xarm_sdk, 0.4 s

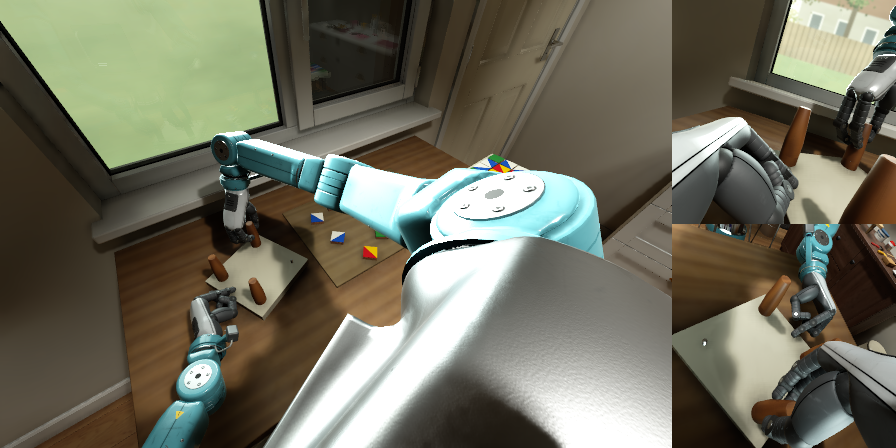R 542 -343 862, 5 -29 -96, -19 94 -29, 18, tips 16 30 124, 21 62 124, 4 64 125. L 484 -202 811, 17 -87 -46, -98 -11 -16, 0, tips 21 -44 80, 17 -49 125, 6 -43 74. Base. Head -57 47. Camera 102 -67 1383, 37 -58 -73, -84 -54 0
right.set_servo_cartesian([541.7, -343.0, 862.0, -162.9, -0.4, -168.6])
right.set_gripper_position(164)
right.move_thumb(15.6, 29.8, 123.8)
right.move_index(21.3, 62.0, 123.9)
right.move_middle(3.7, 64.5, 125.0)
left.set_servo_cartesian([484.1, -201.9, 811.0, -160.7, -60.9, -100.5])
left.set_gripper_position(0)
left.move_thumb(20.9, -44.2, 80.4)
left.move_index(16.9, -49.4, 125.0)
left.move_middle(6.2, -43.3, 74.3)
base.move(0.0, 0.0, 0.0)
head.move(-57.5, 46.6)

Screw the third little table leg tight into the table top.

right.set_servo_cartesian([544.0, -342.9, 860.0, -163.0, -0.3, -223.5])
right.set_gripper_position(31)
right.move_thumb(16.8, 45.7, 118.8)
right.move_index(20.9, 56.2, 122.0)
right.move_middle(4.1, 59.1, 123.4)
left.set_servo_cartesian([486.2, -199.6, 800.7, -162.2, -60.1, -98.9])
left.move_thumb(21.5, -44.7, 80.7)
left.move_index(13.9, -64.3, 127.0)
left.move_middle(6.2, -43.3, 74.2)
base.move(0.0, -0.1, 0.0)
